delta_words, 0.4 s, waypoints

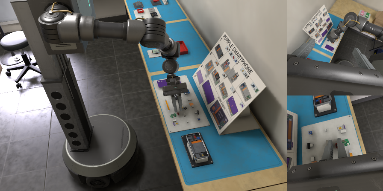R 100 923 858, 12 73 -67, -98 0 -18, 14. L -48 355 1233, 37 66 -65, -89 6 -44, 110. Base. Camera 958, -5 69 72, 100 7 0

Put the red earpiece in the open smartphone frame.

R left 1 down 15 tipaway 0 L right 0 B500500500
